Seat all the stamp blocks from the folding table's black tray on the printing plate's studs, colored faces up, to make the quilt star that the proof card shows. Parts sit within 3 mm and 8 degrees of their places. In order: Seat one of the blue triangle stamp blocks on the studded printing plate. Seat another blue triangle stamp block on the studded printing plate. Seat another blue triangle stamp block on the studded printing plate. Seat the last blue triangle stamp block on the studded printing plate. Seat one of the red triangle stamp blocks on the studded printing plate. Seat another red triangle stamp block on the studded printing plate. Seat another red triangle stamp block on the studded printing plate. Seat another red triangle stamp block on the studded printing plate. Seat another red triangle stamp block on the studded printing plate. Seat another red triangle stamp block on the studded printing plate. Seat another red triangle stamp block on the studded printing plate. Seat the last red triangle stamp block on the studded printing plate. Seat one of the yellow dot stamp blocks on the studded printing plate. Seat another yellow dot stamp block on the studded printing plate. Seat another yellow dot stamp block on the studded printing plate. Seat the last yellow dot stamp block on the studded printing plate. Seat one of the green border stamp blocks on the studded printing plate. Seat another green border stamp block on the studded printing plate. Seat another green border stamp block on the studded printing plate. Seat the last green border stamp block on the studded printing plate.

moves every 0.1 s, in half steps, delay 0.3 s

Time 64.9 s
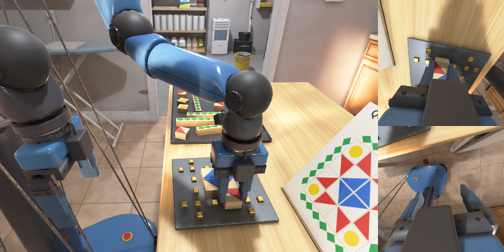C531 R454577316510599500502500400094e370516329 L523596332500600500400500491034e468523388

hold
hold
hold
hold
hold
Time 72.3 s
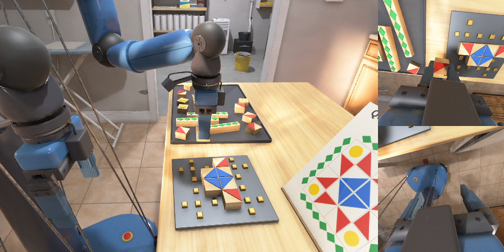C531 R454578316510599500502500400094e370516329 L508583370500600500500500400034e445539414

L488516448498492500500
L491516466498494500500
L494512483498494500500
L499506494
hold
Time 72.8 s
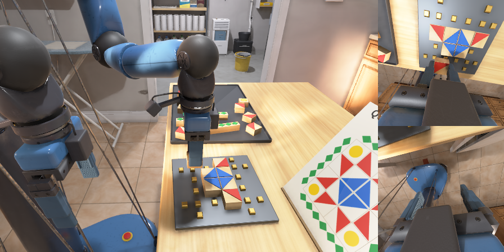C531 R454578316510599500502500400094e370516329 L503586350500600500507500400034e448537407

hold
L500510498
L500522498
L502524500500502500500
L504520501
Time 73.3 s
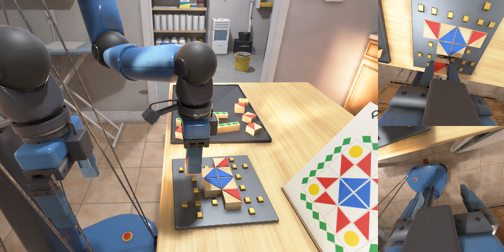C531 R454578316510599500502500400094e370516329 L503588349500600499510499400034e448537407

L504516501
L502512500
L502512500
L500514500502500500510
L500512500500500500508
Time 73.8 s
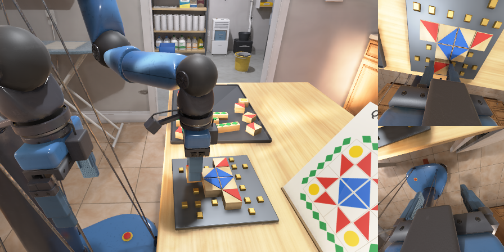C531 R454578316510599500502500400094e370516329 L504594348500600500509500400034e448537407

hold
L500500500
hold
hold
hold
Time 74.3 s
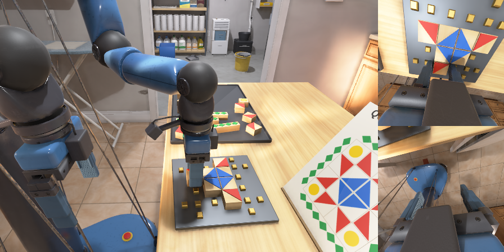C531 R454578316510599500502500400094e370516329 L504596348500600500509500400044e449537407

hold
L500486500
L500472502
L499458508
L495452519500500500503
L491458545500506500500
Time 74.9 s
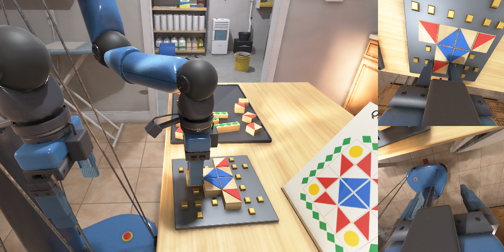C531 R454578316510599500502500400094e370516329 L504593348500600500509500400042e448537407

L485470573502514500500
L480484592502518500500
L479494602500520500500
L478500606500522500500
L479504604502524500500
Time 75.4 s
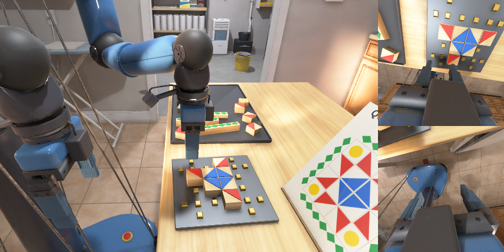C531 R454578316510599500502500400094e370516329 L501584363500600500500500400045e442540416

L480508596502524500500
L483512584502522500500
L486516567502522500500
L488518551502522500500
L493518533502518500500
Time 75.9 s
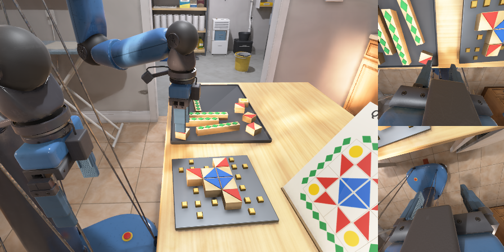C531 R454578316510599500502500400094e370516329 L495585390500600499479499402045e426541428

L497514518500514500500
L499508508
hold
hold
hold
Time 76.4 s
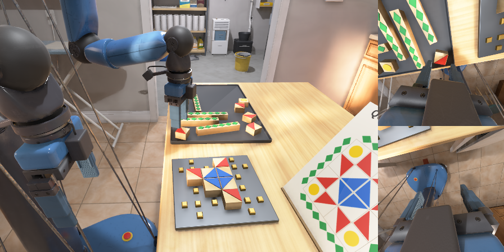C531 R454578316510599500502500400094e370516329 L493589398500600499465499406045e421541430

L506504499
L512510498502502500500
L512512498
L507514497
L502520498
L500526500
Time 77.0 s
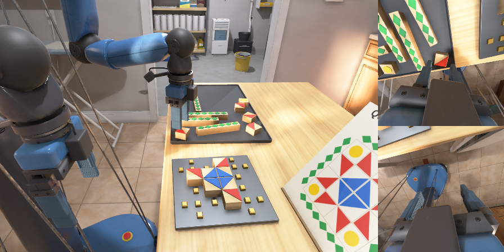C531 R454578316510599500502500400094e370516329 L495590398500600500464500407045e423541429

L500520500
L500510500
hold
hold
L500500500500500500477
